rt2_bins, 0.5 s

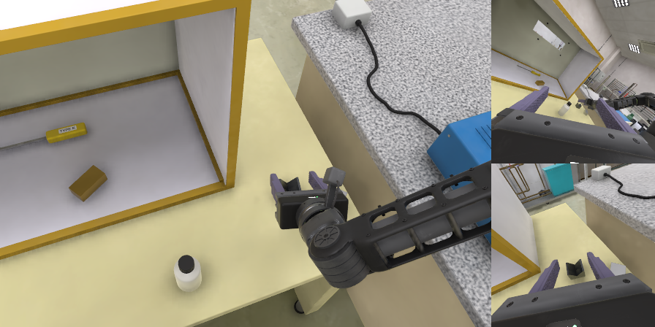R 392 -482 68, 52 -58 -62, -75 -66 -1, 65. L 417 87 265, 36 -93 -7, -83 -36 42, 110. Camera 284 -86 771, 25 -45 -86, -82 -57 7

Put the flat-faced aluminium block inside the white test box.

0 105 133 146 149 147 67 105 128 128 128 128 128 128 0
